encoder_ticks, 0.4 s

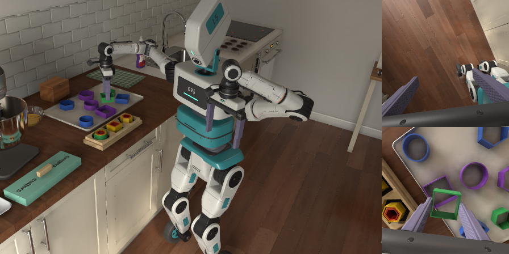R joints 77 106 -66 113 97 -99 29, 280 -523 111, 0 -1 -100, -35 -94 0, 62. L joints 165 65 -127 105 -54 114 -141, 320 360 311, 0 0 -100, 0 -100 0, 128. Torso joints 383. Base. Camera 1234 1130 1017, -61 -62 -50, -74 66 8
2925,3258,1293,3336,3157,925,2372,62,3922,2786,605,3247,1436,3349,439,128,383,0,0,2048

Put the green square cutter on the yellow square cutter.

2909,3176,1331,3400,3166,908,2704,53,3922,2786,605,3247,1436,3349,439,128,383,0,0,2048
